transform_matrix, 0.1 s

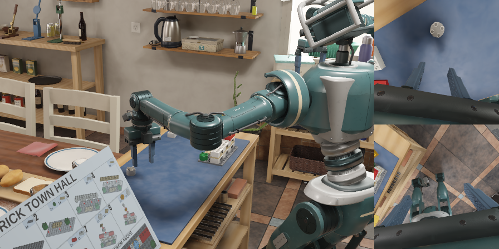R 323 -142 317, 0 0 -100, 0 -100 0, 110. L 263 593 86, 0 -1 -100, 3 -100 1, 48. Base. Camera -1014 1104 722, 83 -44 -35, -46 -89 2
right matrix: 1.000 0.000 0.000 0.323 0.000 -1.000 0.001 -0.142 0.000 -0.001 -1.000 0.317; gripper: 0.110
left matrix: 1.000 0.029 -0.002 0.263 0.029 -1.000 -0.009 0.593 -0.003 0.009 -1.000 0.086; gripper: 0.048
base: 0.000 0.000 0.000

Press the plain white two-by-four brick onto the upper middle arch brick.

right matrix: 1.000 0.000 0.000 0.323 0.000 -1.000 0.000 -0.141 0.000 0.000 -1.000 0.317
left matrix: 0.983 0.184 -0.003 0.245 0.184 -0.983 0.004 0.662 -0.002 -0.005 -1.000 0.081
